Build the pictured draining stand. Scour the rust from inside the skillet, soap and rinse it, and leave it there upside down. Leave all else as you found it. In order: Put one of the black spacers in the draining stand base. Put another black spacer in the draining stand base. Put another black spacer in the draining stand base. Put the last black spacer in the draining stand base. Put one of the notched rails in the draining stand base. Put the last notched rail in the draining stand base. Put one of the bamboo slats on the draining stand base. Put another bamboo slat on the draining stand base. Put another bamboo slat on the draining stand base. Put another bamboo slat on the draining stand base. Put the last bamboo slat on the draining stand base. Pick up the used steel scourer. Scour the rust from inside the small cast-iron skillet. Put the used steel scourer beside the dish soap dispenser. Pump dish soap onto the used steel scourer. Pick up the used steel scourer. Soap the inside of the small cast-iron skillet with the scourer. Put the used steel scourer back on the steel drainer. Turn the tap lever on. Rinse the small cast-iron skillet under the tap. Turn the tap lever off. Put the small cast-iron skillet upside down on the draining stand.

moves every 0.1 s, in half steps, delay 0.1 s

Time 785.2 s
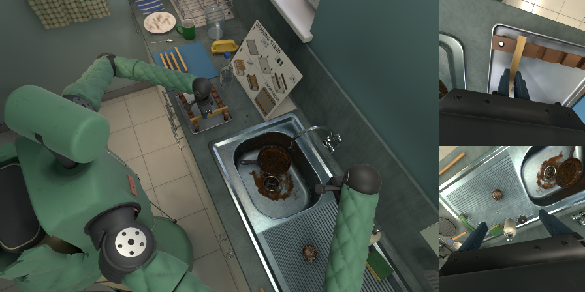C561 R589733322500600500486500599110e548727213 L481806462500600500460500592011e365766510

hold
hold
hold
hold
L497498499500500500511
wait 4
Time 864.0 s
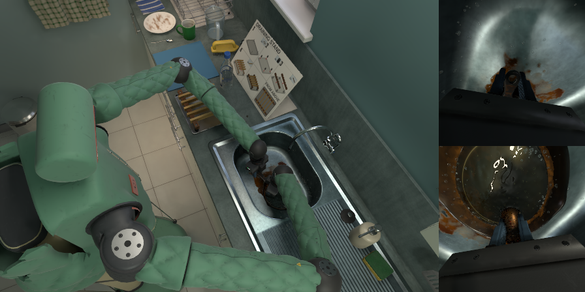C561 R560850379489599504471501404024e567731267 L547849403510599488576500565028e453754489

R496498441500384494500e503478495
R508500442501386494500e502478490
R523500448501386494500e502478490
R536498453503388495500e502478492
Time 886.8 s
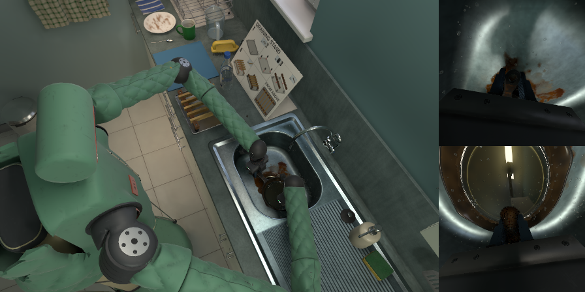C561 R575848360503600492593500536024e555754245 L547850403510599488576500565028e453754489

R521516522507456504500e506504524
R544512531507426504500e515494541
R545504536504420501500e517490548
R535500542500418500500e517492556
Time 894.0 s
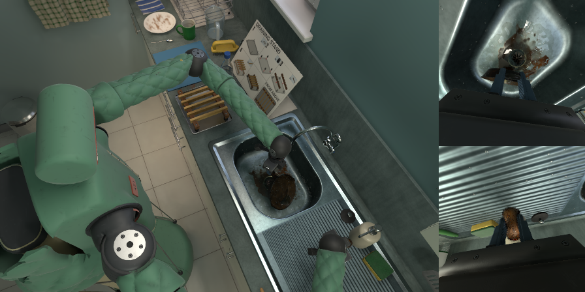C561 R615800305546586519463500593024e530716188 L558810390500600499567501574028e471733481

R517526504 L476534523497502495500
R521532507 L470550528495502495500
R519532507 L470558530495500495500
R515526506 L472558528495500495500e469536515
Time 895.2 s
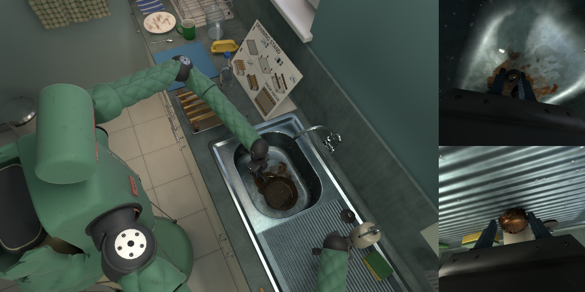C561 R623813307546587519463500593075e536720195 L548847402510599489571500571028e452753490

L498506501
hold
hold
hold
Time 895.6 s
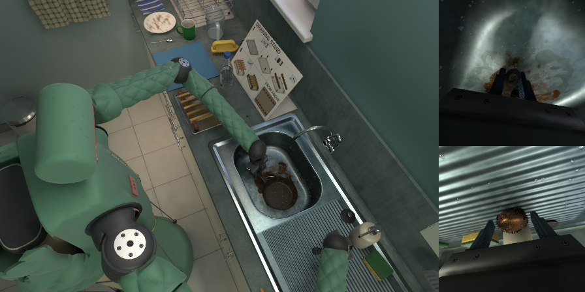C561 R623813307546587518463500593076e536720195 L547849403511599489571500570028e452754490

hold
hold
hold
hold
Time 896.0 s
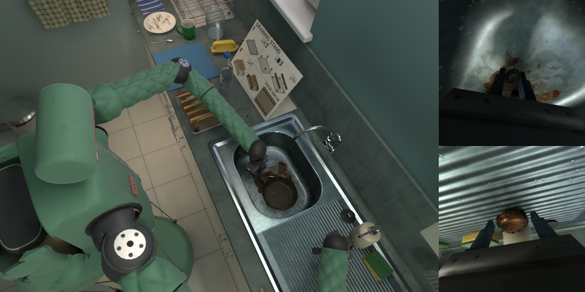C561 R623813307546587518463500593076e536720195 L547849403511599489571500570027e452754490

hold
R485474494
R474450489
R466434487
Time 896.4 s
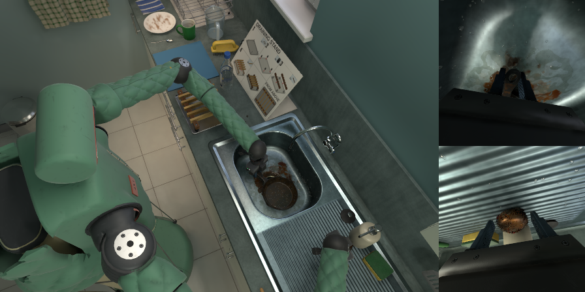C561 R621810306546587518463500593076e534719192 L548849403511599489571500570027e452754489

R467430490500500500485
R473422491
R481412493500500500467
R490402498
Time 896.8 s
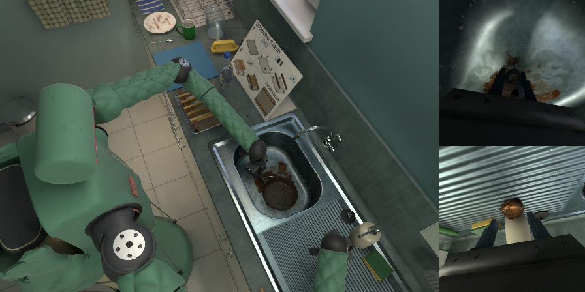C561 R616795304547587518463500593051e529714186 L548849402511599489571500570027e452754489

R496396501500500500475
R507394506
R518398509500500500495e517484515
R539426518e534486531
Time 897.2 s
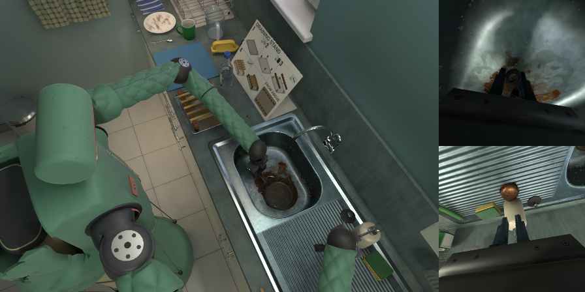C561 R616774304547586519463500593014e528710185 L548849403511599489571500570027e452754489

R559452527
R574474533
R577488531
R575492531
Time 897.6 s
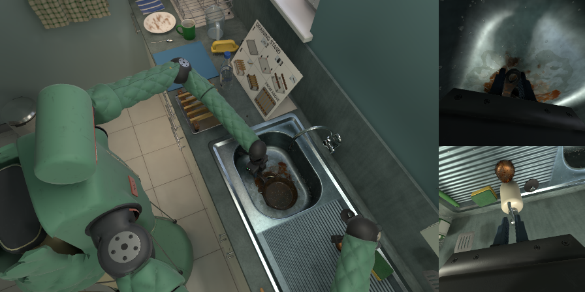C561 R630765310546587519463500593014e537710194 L548849403511599489571500570027e452754490

R566496527
R545504519
R524516512
R509524504
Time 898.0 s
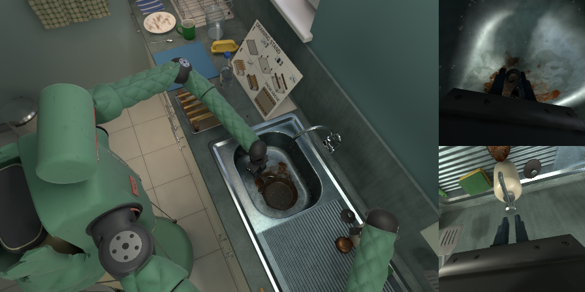C561 R643766315546587519463500593014e542711202 L548849403511599489571500570027e452754490

R500526502
R496526501
R496526501e512508517 L498494501498502500500
R498518501
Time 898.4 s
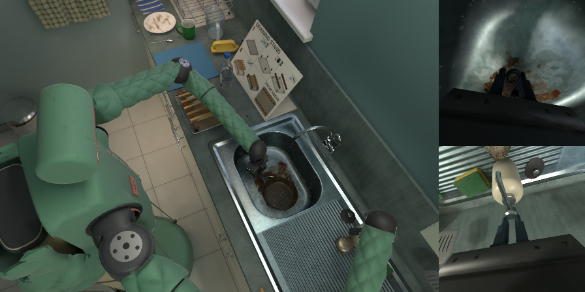C561 R643772315547586519463500593014e543713202 L548849403511599489571500570027e452754490

R498506501 L496496501
R498488501
R498472501
R496476501
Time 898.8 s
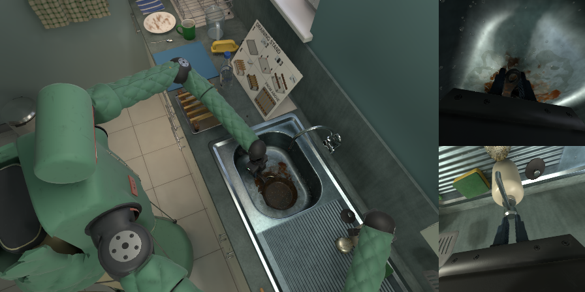C561 R643771315547586519463500593014e543712202 L547849403511599488571500570027e452754490

hold
R496502501
R496512501
R496518501
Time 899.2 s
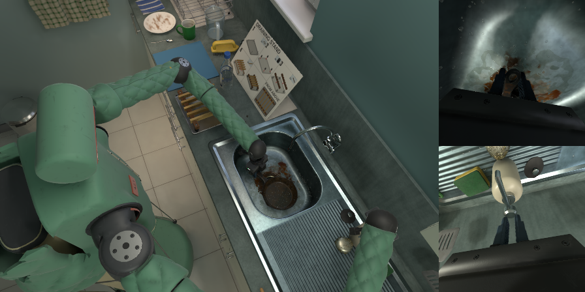C561 R643771315546587519463500593014e543712202 L547849403511599488571500570027e452754490

R496520501
hold
R498506501
R498486500
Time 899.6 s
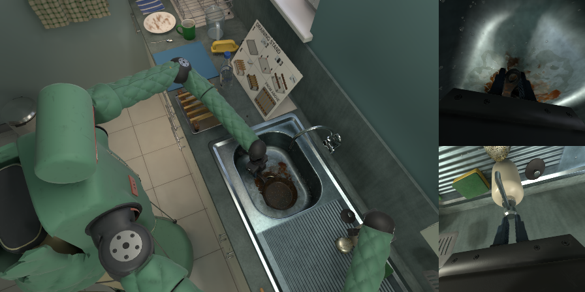C561 R643773315547586519463500593014e543713202 L547849403511599488571500570027e452754490

R496470499
R496474499
R498488501
R498504501
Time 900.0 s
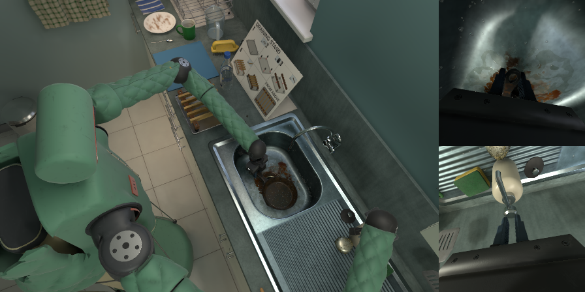C561 R643769315547587519463500593014e543712202 L547849403511599488571500570027e452754490

R496514501
R496518501
R496518501e509504513
R496514501
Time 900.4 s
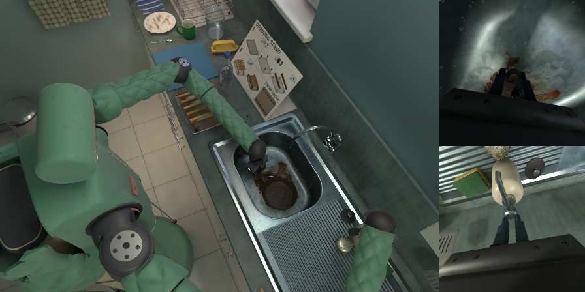C561 R643772315547586519463500593014e543713202 L547849403511599488571500570027e452754490

hold
hold
hold
R496484501
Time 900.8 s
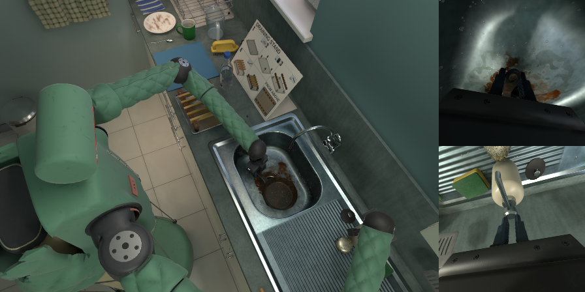C561 R643773315547586519463500593014e543713202 L547849403511599488571500570027e452754490

R494464500500500502504
R484456496
R473456491500500500515
R447470481
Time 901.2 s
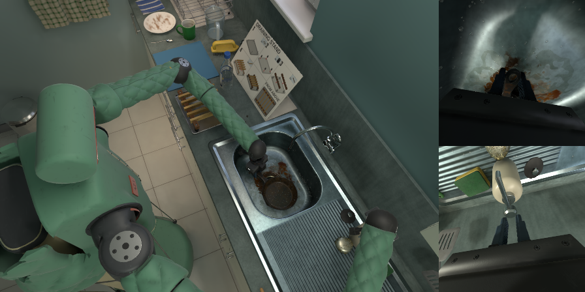C561 R642767315546587519463500593027e541711200 L547849403511599488572500570027e452754490

R423486471500500500512
R414498466
R414506466500500500516
R422526472e469500468
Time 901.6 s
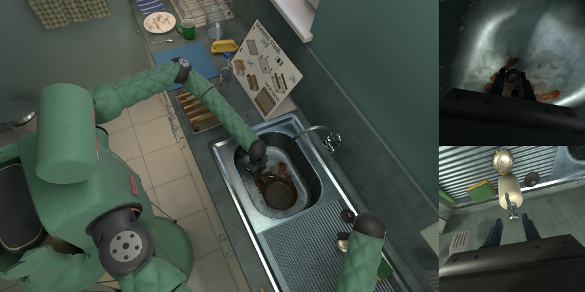C561 R627765308547586519463500593051e532710189 L547849402511599488571500570027e452754490

R432550477500500500514e475500475
R458572485
R481590495500500502513
R494598500
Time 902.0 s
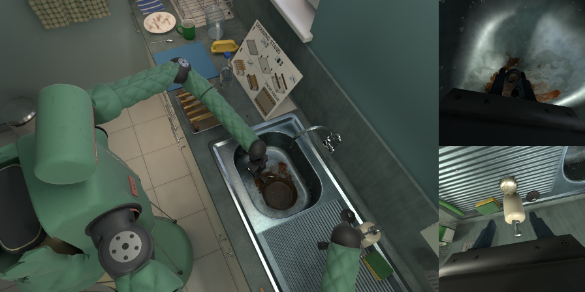C561 R615778304547586519463500593081e528711185 L547849403511599488571500570027e452754490

R498596501500500500508
R498580500
R498560500
R498530501
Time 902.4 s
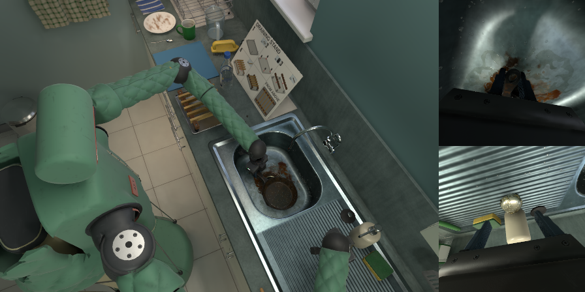C561 R616797304546587519463500593092e530716187 L547849403511599488572500570027e452754490

hold
R498496501
hold
hold
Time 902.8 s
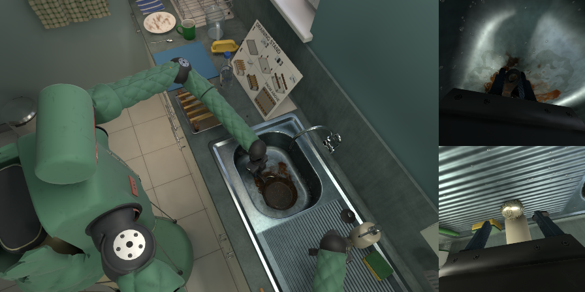C561 R616800304547586519463500593092e530716188 L547849403511599488571500570027e452754490

hold
hold
hold
hold
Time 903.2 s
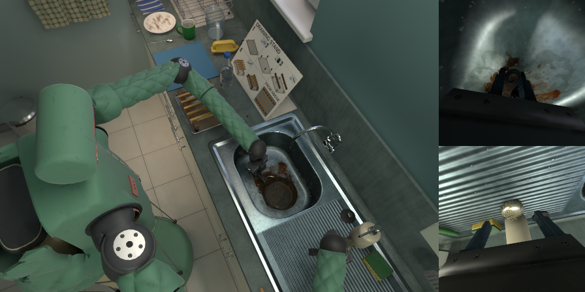C561 R616800304547587519463500593092e530716188 L547849403511599488572500570027e452754490

R511512507
R524528512
R530536514
R528534511e532514537
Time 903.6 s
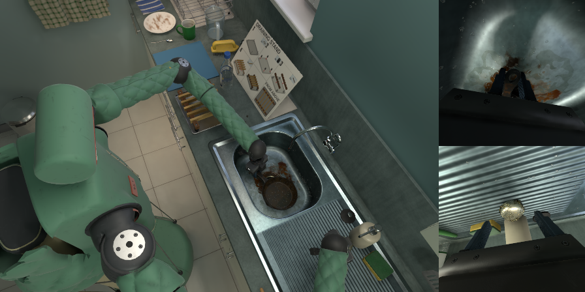C561 R619804306546587519463500593092e533719191 L547849403511599488572500570027e452754490

R520528509
R515524508
R511524505
R511522507
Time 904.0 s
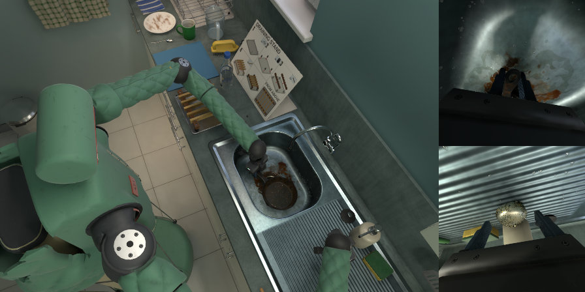C561 R624811307547587519463500593092e536720195 L547849403511599488572500570027e452754490

R505512505
hold
hold
R498496500500500500460
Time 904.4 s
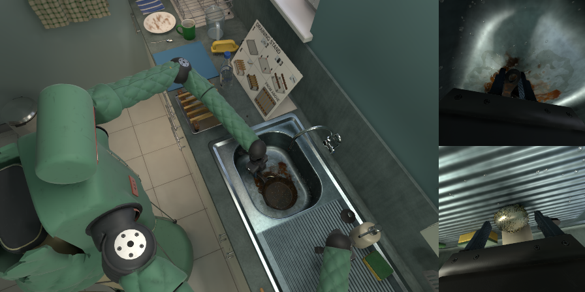C561 R626814308547587519463500593092e537721196 L547849403511599488572500570027e452754490

R498496500500500500460
R498496501500500500460
R496496501500500500460
R498496501500500500490
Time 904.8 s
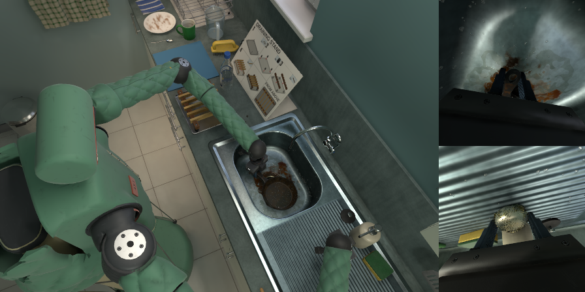C561 R626814308546587519463500593053e537721197 L547849403511599488572500570027e452754490

R498496500500500500490
R498496501500500500490
R496496501500500500490
hold
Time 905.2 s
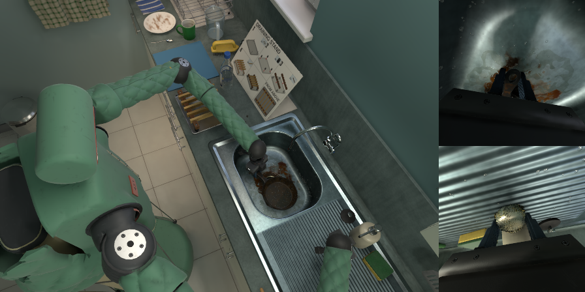C561 R626814308546587519463500593044e537721197 L547849403511599488572500570027e452754490

R498496500500500498490
R498496500500500498490
R496496499500500500490
R496496501500500500490
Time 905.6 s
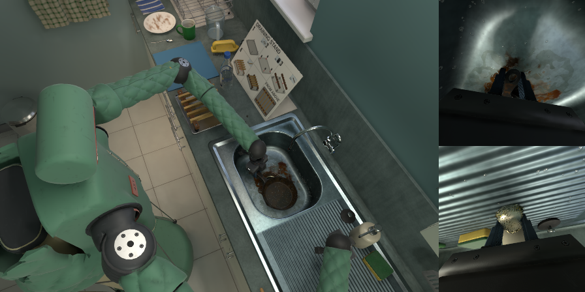C561 R626814308547586519463500593029e537721196 L547849403511599488572500570027e452754490

R498496501500500500493
hold
hold
hold
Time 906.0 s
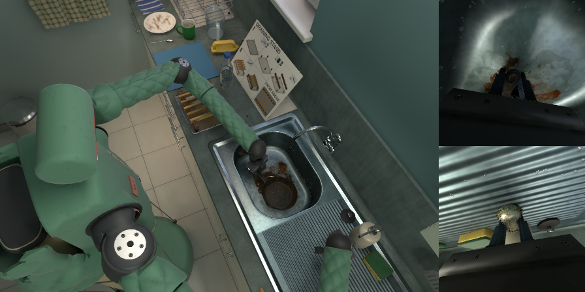C561 R626813308547586519463500593024e537721196 L547849403511599488572500570027e452754490

hold
hold
R484474496
R471450493
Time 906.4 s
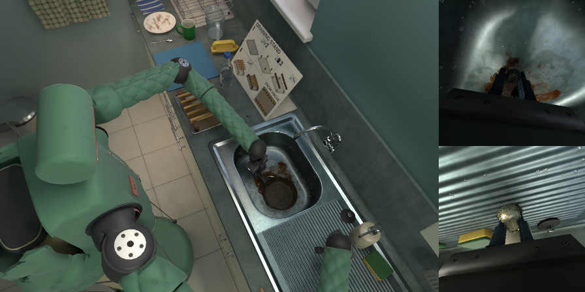C561 R626813308546586519463500593024e536721195 L547849403511599488572500570027e452754490

R459436498498502501500
R451440515497502503500
R441458547497504512500
R437480577496506517500e546508555
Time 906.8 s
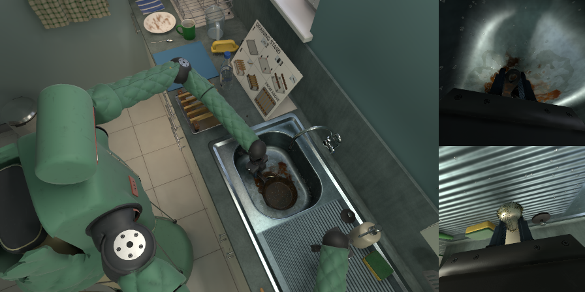C561 R617802309545588517464500593024e535718193 L547849403511599488571500570027e452754490

R437494594495508519500e558512572
R436500599495510521500e562518583
R435502597493510521500e561520587
R435500595493508519500e558520591
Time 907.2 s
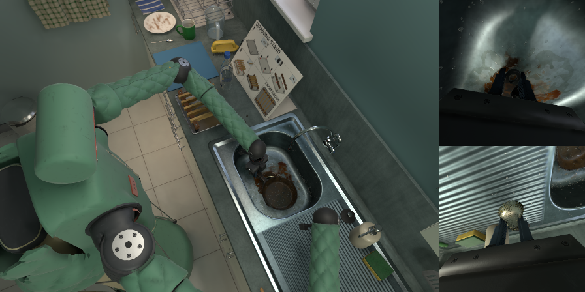C561 R604801329533594512470498595024e546721208 L547849403511599488572500570027e452754490

R438498594495508519500e553520592
R437498596495508521500e552520597
R437500598495508521500e549520601
R437500598495508519500
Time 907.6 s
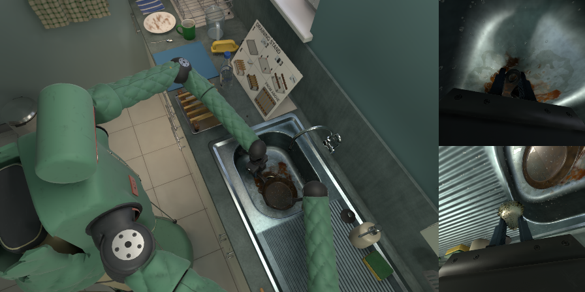C561 R591802348519598506476499597024e556724226 L547849403511599488572500570027e452754490

R435500597495508519500
R438506592495508519500
R445526581496508517500e527530599
R453546567497506514500
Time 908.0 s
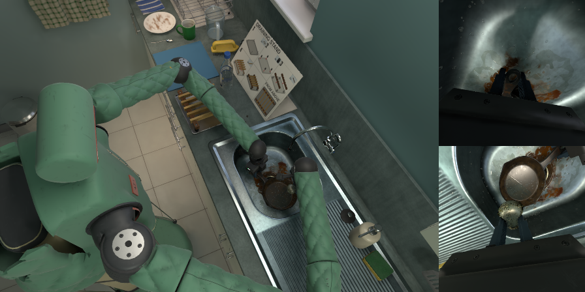C561 R579803368505600502482499598024e563729245 L547849403511599488572500570027e452754490

R471556542498504508500
R485554517
R495532503 L498494500
hold
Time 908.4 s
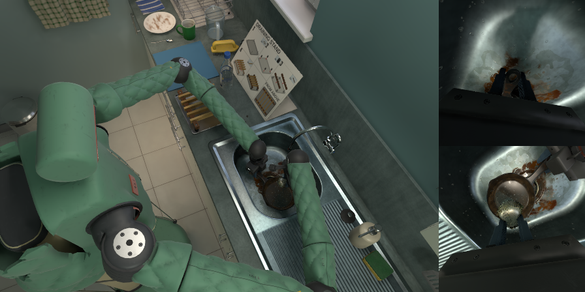C561 R574815376500600500485500599024e563735252 L547849403511599488572500570027e452754490

hold
R498496501
hold
hold
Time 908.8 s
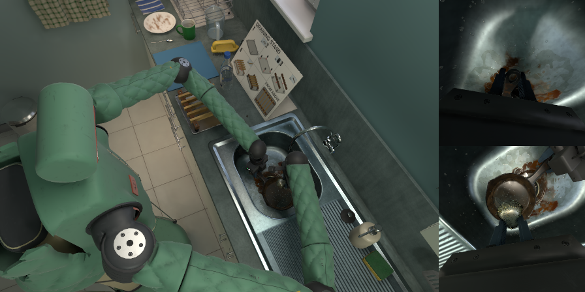C561 R574816376500600500485500599024e563735252 L547849403511599488572500570027e452754490

hold
hold
hold
hold
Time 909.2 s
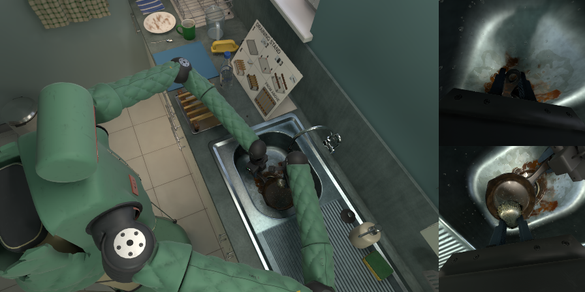C561 R574816376500600500485500599024e563735252 L547849403511599488572500570027e452754490

hold
hold
hold
hold
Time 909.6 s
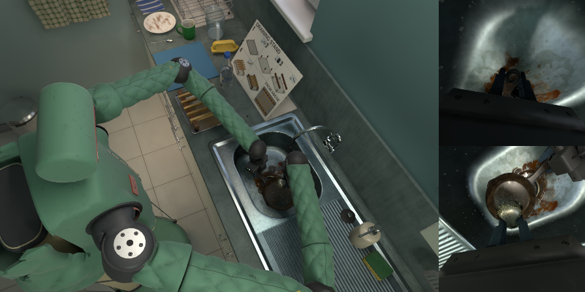C561 R574816376500600500485500599024e563735252 L547849403511599488572500570027e452754490

hold
hold
hold
hold
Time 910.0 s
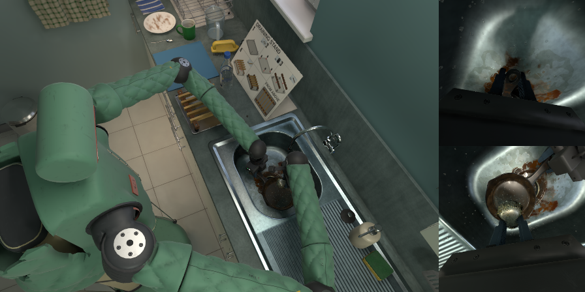C561 R574816376500600500485500599024e563735252 L547849403511599488572500570027e452754490

R496524499500494500500
R494554499500488500500e499524520
R492572498500484500500
R492578500500482500500
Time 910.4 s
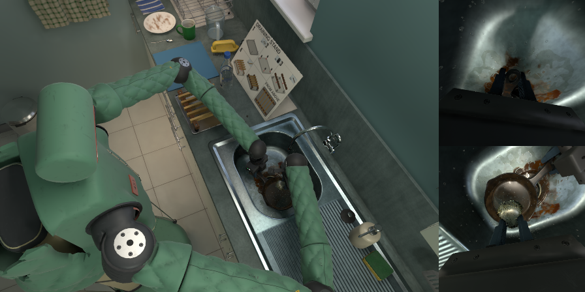C561 R573823376500600500479500598024e563738253 L547849403511599488572500570027e452754490

R492582500500480500500
R490582500500480500500e495536528
R494570499500484498500
R491560504500488498500
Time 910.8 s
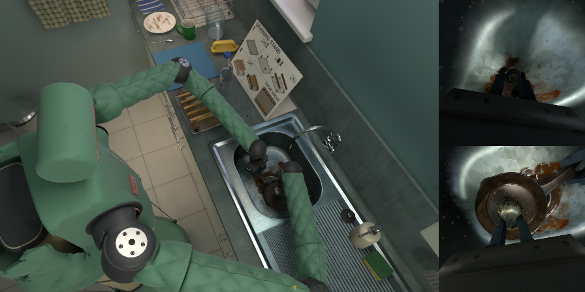C561 R572841375500600500466500594024e561745256 L547849403511599488572500570027e452754490

R480546532500500498500
R472528555500512500500
R486516513500518500500
R510506451500520500500e493502469
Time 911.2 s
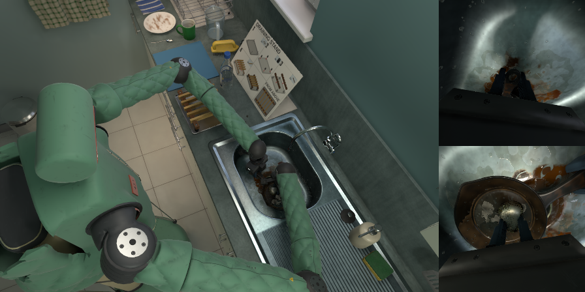C561 R569850382500600500468500595024e560751262 L547849403511599488572500570027e452754489

R519502414500522500500e491492438
R516500419500520500500e489496446
R501502478498520500500e495510495
R488500547498520500500e505522555
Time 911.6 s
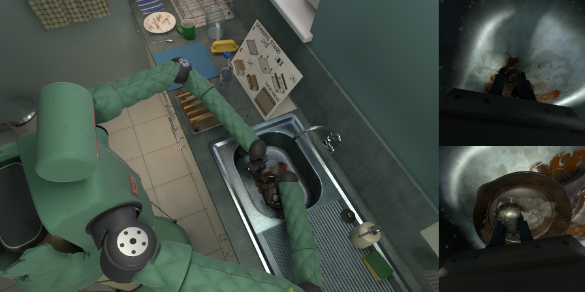C561 R572850368500600501482499598024e559749252 L547849403511599488571500570027e452754490

R486500579498520500500e509526581
R494498565500520500500e506518565
R496498516500522500500e499512520
R497496462500522500500e492506473
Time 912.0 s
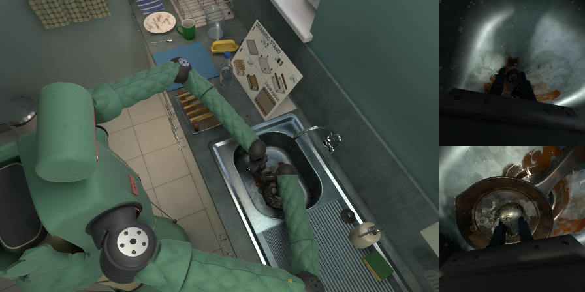C561 R571850381500600500496500600024e560752261 L547849403511599488572500570027e452754490

R494498424502520500500e488500441
R492498424500520500500
R499498481500520500500
R504498549500520500500 L498496501500500500500
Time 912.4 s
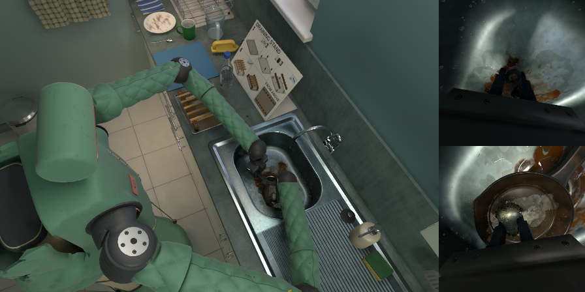C561 R570850368500600500511500599024e558751251 L547849402511599488571500570027e452754490

R507500572498520500500
R507500553498522500500
R500498510500522500500 L498494501
R489496470502520500500
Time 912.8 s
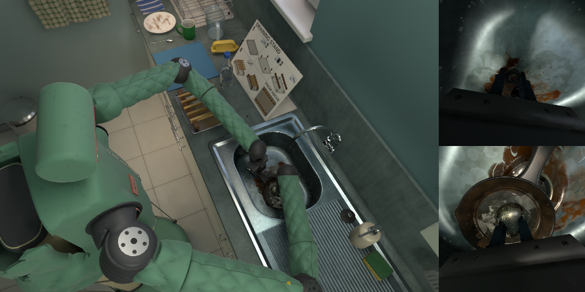C561 R572850380500600499526501597024e559754260 L547849403511599488572500570027e452754489

R478496439500520500500e491498454
R473498434500520500500e491496454
R492498484500520500500
R516500543500520500500
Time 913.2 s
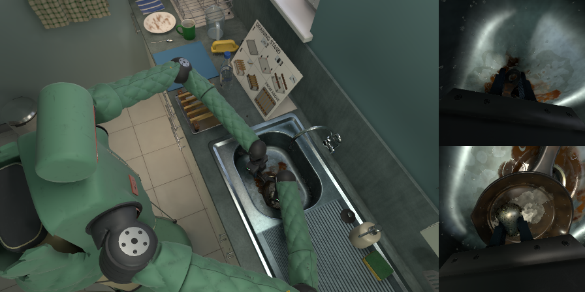C561 R568850369500600500539500592024e557754251 L547849402511599489571500570027e452754490

R533498576498520500500
R533498564498522500500
R507496514500522500500
R474496463502520499500e493502471
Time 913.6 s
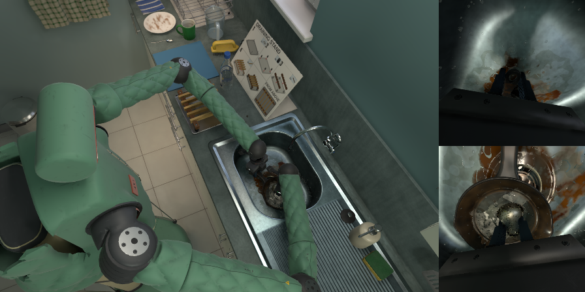C561 R574850381500600499552501585024e558757261 L548849403511599488572500570027e452754489

R453496433502520499500e489498446
R451498439500520500500
R487500484498520501500
R532498539498520501500
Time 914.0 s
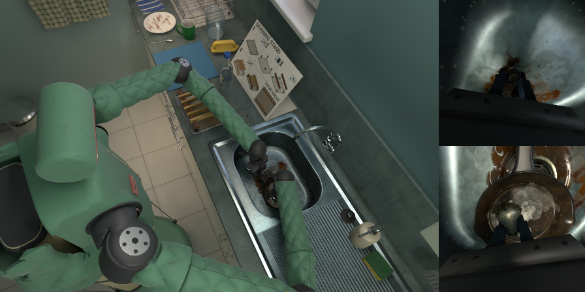C561 R566850370501600500564499577024e556756251 L547849402511599489571500570027e452754490

R558498566500522502500
R559498562500520500500e511510573
R536498536500512498500
R514496512
